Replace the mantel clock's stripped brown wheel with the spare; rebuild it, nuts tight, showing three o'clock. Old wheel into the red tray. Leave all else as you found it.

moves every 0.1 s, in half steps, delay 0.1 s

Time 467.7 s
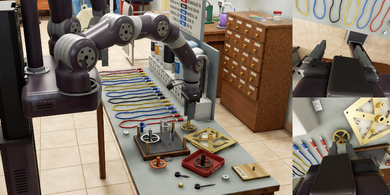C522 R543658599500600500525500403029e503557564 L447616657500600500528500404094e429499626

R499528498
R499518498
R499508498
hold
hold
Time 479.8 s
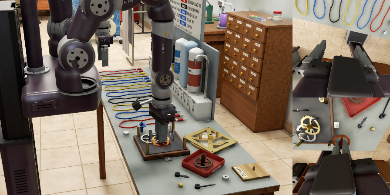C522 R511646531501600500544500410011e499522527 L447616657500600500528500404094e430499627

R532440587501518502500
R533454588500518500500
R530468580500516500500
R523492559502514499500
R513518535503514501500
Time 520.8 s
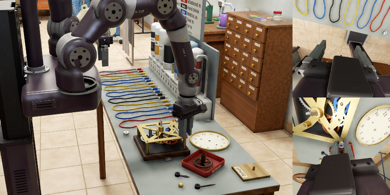C522 R533653549500600500582500557020e506533538 L447616657500600500528500404094e430499626

R499500498500616500500
R499500498500616500500
R499500498500616500500
R500500500500616500500
R500500500500616500500
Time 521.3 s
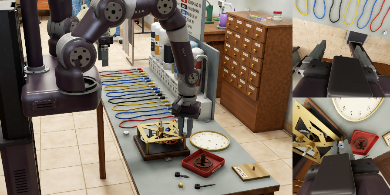C522 R533653549500600500590500457020e505533538 L447616657500600500528500404094e430499626

R500500500500618500500
R500500500500616500500
R499500498500616500500
R499500498500618500500
R499500498500616500500
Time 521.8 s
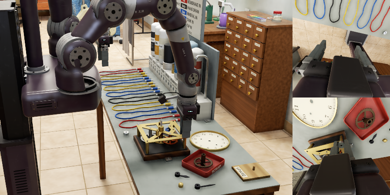C522 R533653549500600500506500400020e505533538 L447616657500600500528500404094e430499626

R499500498500616500500
R499500498500616500500
R499500498500616500500
R499500498498616501500
R499500498498616501500
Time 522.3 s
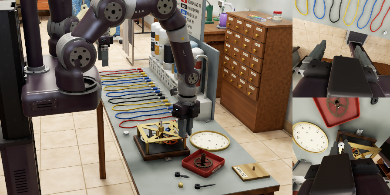C522 R533653549500600500416500446020e505533538 L447616657500600500528500404094e430499626

R499500498500616500500
R499500498500616500500
R499500498500616500500
R499500498500618500500
R499500498500590500500
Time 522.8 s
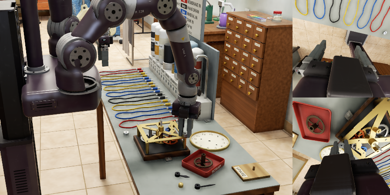C522 R533653549500600500411500546020e506533538 L447616657500600500528500404094e430499626

R499500498500546500500
hold
hold
R499500498500500500515
R499500498500500500508
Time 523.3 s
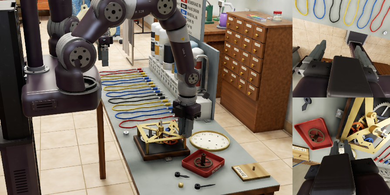C522 R533653549500600501430500571020e506533538 L447616657500600500528500404094e430499626

hold
hold
R499498498500492500500
R497498499500454500500
R499498498500410500500
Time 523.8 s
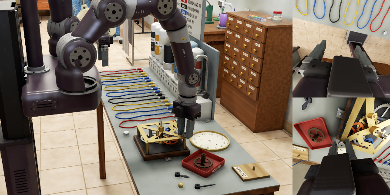C522 R533653549500600500426500567028e506533538 L447616657500600500528500404094e430499626

R499498498500388500500
R499498498500384500500
R497500499500384500500
R499500498500382500500
R499498498500384500500
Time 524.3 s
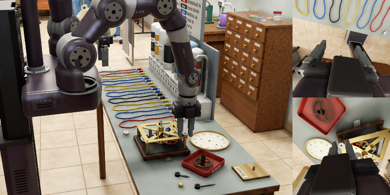C522 R533654549500600500404500473028e505533538 L447616657500600500528500404094e430499626

R499498498503384501500
R499498498501386502500
R499498498500384500500
R499498498500384500500
R497500499500384500500
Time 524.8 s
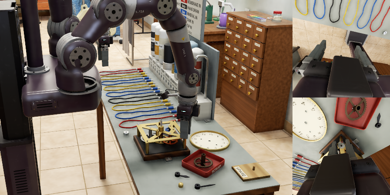C522 R533653549500600500476500403028e505533538 L447616657500600500528500404094e430499626

R497500499500382500500
R499498498500384500500
R499498498500384500500
R499498498500386500500
R499498498500384500500
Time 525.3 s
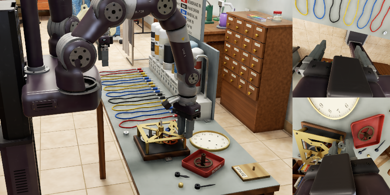C522 R533653549500600500573500431028e505533538 L447616657500600500528500404094e430499626

R499498498500382500500
R499498498500382500500
R497500499500386500500
R499500498500384500500
R499498498500384500500
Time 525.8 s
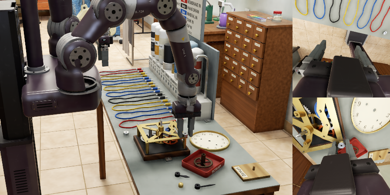C522 R533654549500600500596500530028e505533538 L447616657500600500528500404094e430499626

R499498498500384500500
R497498499500382500500
R499498498500384500500
R499498498501392502472
R499498498501432502500
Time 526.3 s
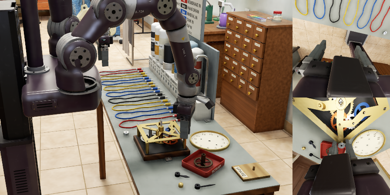C522 R533653549500600500522500598026e505533538 L447616657500600500528500404094e430499626

R499500498500474500500
hold
R499500498502508499500
R499500498500548500500
R499500498500590500500
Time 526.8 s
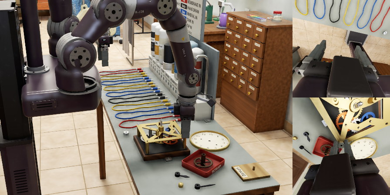C522 R533653549500600500506500600021e506533538 L447616657500600500528500404094e430499626

R499500498500612500500
R499500498500616500500
R499500498499618498500
R499500498499616498500
R499500498500616500500
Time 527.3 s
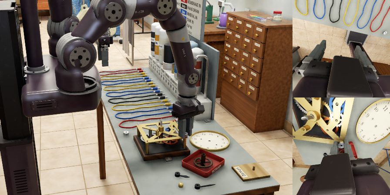C522 R533653549500600500588500548021e506533538 L447616657500600500528500404094e430499626

R499500498500616500500
R499500498500616500500
R500500500500616500500
R500500500500616500500
R500500500500616500500
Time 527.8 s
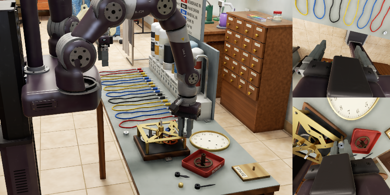C522 R533653549500600500585500447020e505533538 L447616657500600500528500404094e430499626

R500500500500618500500
R500500500500616500500
R500500500500616500500
R499500498500616500500
R499500498500614500500
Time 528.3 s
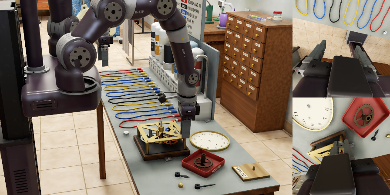C522 R533653549500600500496500400020e505533538 L447616657500600500528500404094e430499626

R499500498500616500500
R499500498500616500500
R499500498500616500500
R499500498498616501500
R499500498498618501500
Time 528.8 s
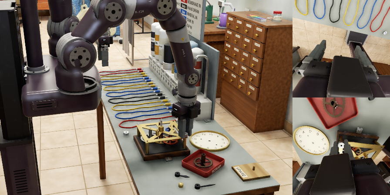C522 R533654549500600500411500455020e505533538 L447616657500600500528500404094e430499626

R499500498500616500500
R499500498500616500500
R499500498500616500500
R499500498500610500500
R499500498500570500500
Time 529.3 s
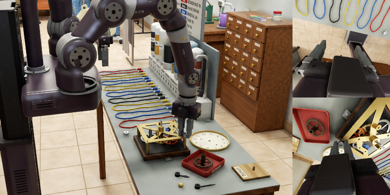C522 R533654549500600500417500555020e506533538 L447616657500600500528500404094e430499626

hold
R499500498500504500500
hold
R499500498500500500514
R499500498500500500508
hold
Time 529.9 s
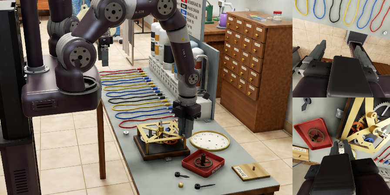C522 R533654549500600501430499571020e506533538 L447616657500600500528500404094e430499626

hold
R499498498499492498500
R497498499499452498500
R497498499500408500500
R499498498501388502500
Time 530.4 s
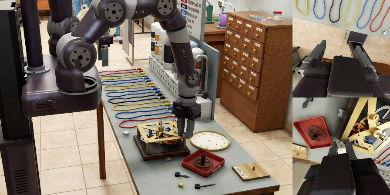C522 R533654549500600500421500561028e505533538 L447616657500600500528500404094e430499626

R499498498500382500500
R499498498500382500500
R499498498500382500500
R499500498501384502500
R499500498501384502500
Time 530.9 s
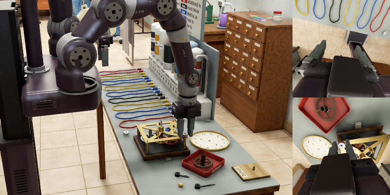C522 R533654549500600500408500461028e505533538 L447616657500600500528500404094e430499626

R499498498500382500500
R499498498502382499500
R497498499500382500500
R497500499500382500500
R499498498500382500500
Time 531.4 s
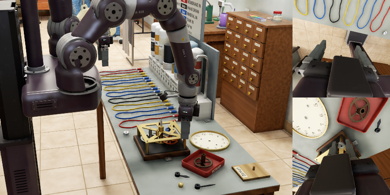C522 R533654549500600500490500401028e505533538 L447616657500600500528500404094e430499626

R499498498500382500500
R499498498500382500500
R497500499500384500500
R499500498500382500500
R499498498500382500500
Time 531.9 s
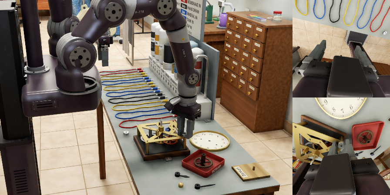C522 R533654549500600500582500443028e505534538 L447616657500600500528500404094e430499626

R499498498500382500500
R499498498500382500500
R499498498500382500500
R499498498500392500472
R497498499500430500500
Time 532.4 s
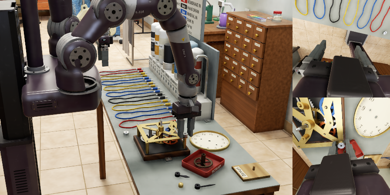C522 R533654549500600500589500545028e505534538 L447616657500600500528500404094e430499626

hold
hold
R499500498500508500500
R499500498500546500500
R499500498500586500500
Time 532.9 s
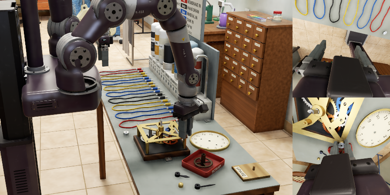C522 R533654549500600500572500569021e505534538 L447616657500600500528500404094e430499626

R499500498500608500500
R499500498500612500500
R499500498499610498500
R499500498499612498500
R499500498500612500500
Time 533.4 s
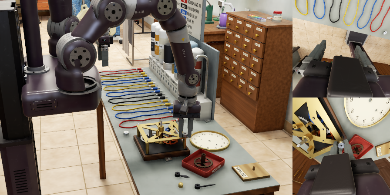C522 R533654549500600500599500486021e506534538 L447616657500600500528500404094e430499626

R500500500500612500500
R500500500500612500500
R500500500500612500500
R499500498499614498500
R499500498499612498500
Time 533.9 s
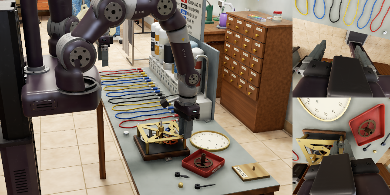C522 R533654549499600500540500408021e506534538 L447616657500600500528500404094e430499626

R499500498500612500500
R499500498500612500500
R499500498500612500500
R499500498500612500500
R499500498499612498500
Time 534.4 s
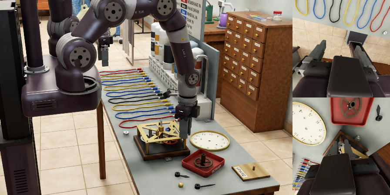C522 R533654549500600500443500418021e505534538 L447616657500600500528500404094e430499626

R499500498499606498500
R499500498500570500500
hold
hold
hold
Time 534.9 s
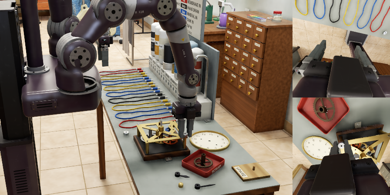C522 R533654549500600500403500475021e505534538 L447616657500600500528500404094e430499626

R499500498500500500515
R499500498500500500511
hold
hold
R497486499
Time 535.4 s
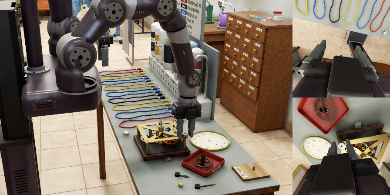C522 R533654549500600500403500475032e506534538 L447616657500600500528500404094e430499626

R496466500
R480448510500488500500
R457440525500470500500
R435444539500448500500
R423452547500430500500
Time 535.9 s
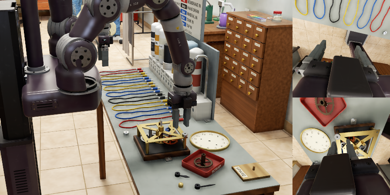C522 R527643553500600500408500461032e500526539 L447616657500600500528500404094e430499626

R417468551501418502500
R413486554499410503500
R410502553499404503500
R412514552501400502500
R413526554501396502500
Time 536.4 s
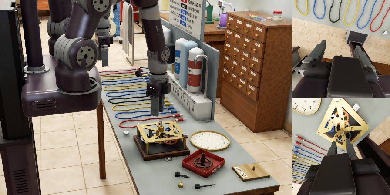C522 R505639567501600499463500407032e486517548 L447616657500600500528500404094e430499626

R414534551501396502500
R417542549501396502500
R420550546501400502500
R428554544501402502500
R443556534501408502500
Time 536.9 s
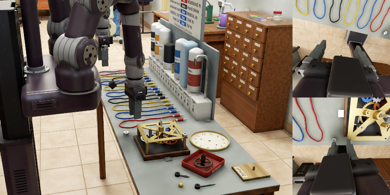C522 R484650580501600499551499414032e475524562 L447616657500600500528500404094e430499626

R459548522501418502500
R473534513501428502500
R485518507501446502500
R494508502
R499502498503494501500
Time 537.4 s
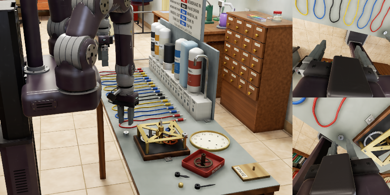C522 R476659585500600499592499461032e470534571 L447616657500600500528500404094e430499626

hold
R499498498
hold
R499508498
R499528498e507524519 Le499500498
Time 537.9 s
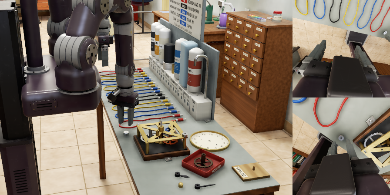C522 R476659585500600500592500461032e470534571 L447616657500600500528500404094e430499626

R501542497e507540522
R502548499500500500500e506548513 Le498504497
R500542500e502544503 Le500502500
R499530498e500530500 Le502498503
R499516498
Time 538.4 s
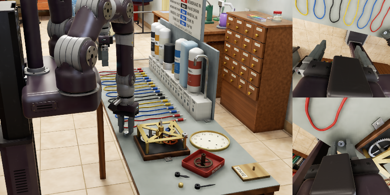C522 R477670585500600500592500461032e472543575 L447616657500600500528500404094e429499626

hold
hold
R498498497500500500468
hold
hold
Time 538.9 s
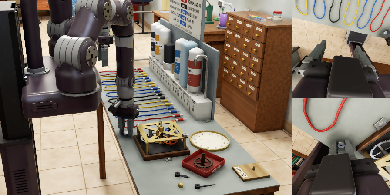C522 R476671585500600500592500461022e472545575 L447616657500600500528500404094e429499626

hold
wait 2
R501476497
R501456497
R504450495500492500500
R507454493500482500500
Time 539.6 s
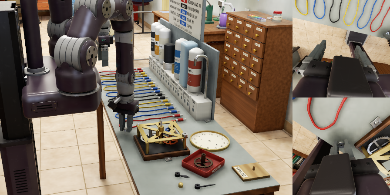C522 R477666585500600500592500462022e471541573 L447616657500600500528500404094e429499626

R510462489500462500500
R510468489500444500500
R511470488500430500500
R511470488500420500500
R510472486498414501500
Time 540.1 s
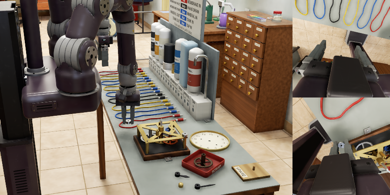C522 R479656583500600500600500507022e472532569 L447616657500600500528500404094e429499626

R511472488500410500500
R513472487500406500500
R513474487500402500500
R514478481500402500500
R518480479500404500500
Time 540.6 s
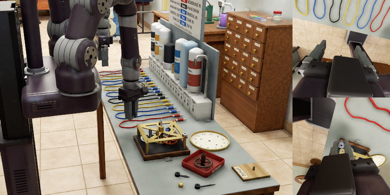C522 R483650580500600500561500579022e473526564 L447616657500600500528500404094e429499626

R519486478500408500500
R521494477500410500500
R523500476500414500500
R521502477500422500500
R515508483502430499500
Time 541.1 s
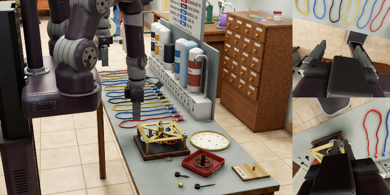C522 R488648574499600500484500599022e477523560 L447616657500600500528500404094e429499626

R510514489502440499500
R504510495500464500500
R500502496500486500500
hold
hold
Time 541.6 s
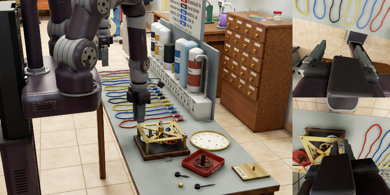C522 R490650572500600500450500587022e480525559 L447616657500600500528500404094e429499626

hold
hold
R499504498
R499510498
R498510497
R499508498
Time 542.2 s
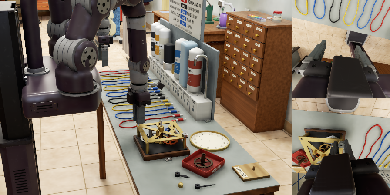C522 R490651572500600500451500587022e480526559 L447616657500600500528500404094e429499626

R499506498
hold
hold
hold
R499504498
R499508498500508500500
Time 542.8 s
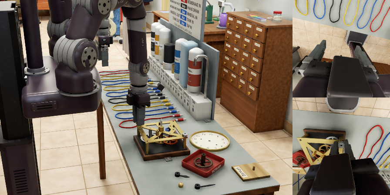C522 R490652572500600500451500587022e480527560 L447616657500600500528500404094e429499626

R500506500500548500500
R500504500500590500500
R500504500500612500500e500506500 Le501500502
R500504500500618500500
R500504500499618498500
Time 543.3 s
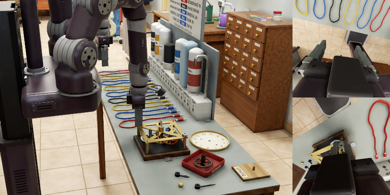C522 R490653572500600500512500599022e481528560 L447616657500600500528500404094e430499626

R500504500499618498500
R500504500500618500500
R500504500500616500500e498506497 Le501500502
R500504500500618500500
R500504500500618500500
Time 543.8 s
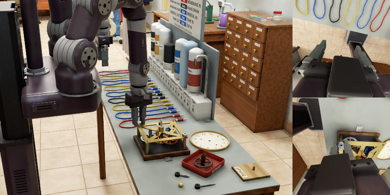C522 R490653572500600500592500539022e481528560 L447616657500600500528500404094e430499626

R500504500500618500500
R500504500500618500500e499504503 Le501500502
R500504500500620500500
R500504500499618498500e498506501 Le501500502
R500504500499618498500
